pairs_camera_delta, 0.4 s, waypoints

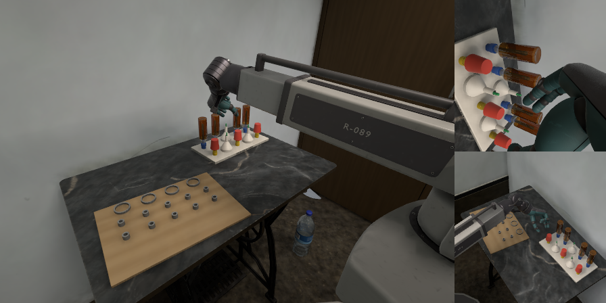R 6 -143 845, 58 39 72, -72 -17 67, 50, tips 15 14 122, 24 79 123, 6 80 123, -9 31 79, -18 32 70. Base. Camera 499, 1 -88 -48

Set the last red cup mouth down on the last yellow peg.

done
